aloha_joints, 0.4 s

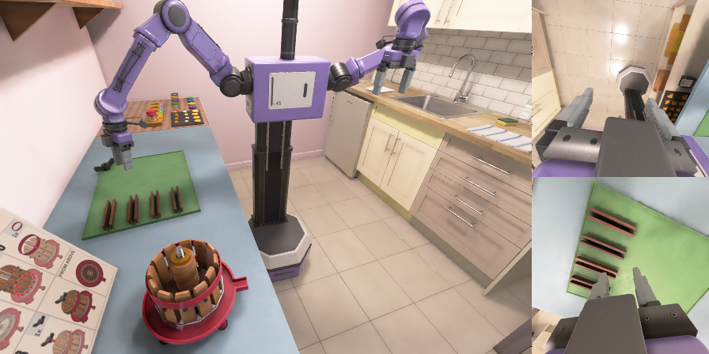R joints 165 34 -60 102 9 -42 -4, 272 -662 1025, 7 -9 -99, -75 -66 0, 44. L joints 152 61 60 114 -8 -130 96, 391 261 1266, 0 0 -100, 0 -100 0, 94. Torso joints 829. Base. Camera 1101 -369 1468, -80 22 -56, 25 97 2
[2.654, 1.062, 1.050, 1.981, -0.133, -2.261, 1.673, 1.00, 2.886, 0.586, -1.043, 1.778, 0.153, -0.725, -0.073, 0.47, 0.829, 0.000, 0.000, 0.000]

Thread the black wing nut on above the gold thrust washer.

[2.653, 1.064, 1.049, 1.981, -0.135, -2.261, 1.671, 1.00, 2.892, 0.584, -1.049, 1.785, 0.152, -0.721, -0.078, 0.47, 0.830, 0.000, 0.000, -0.187]
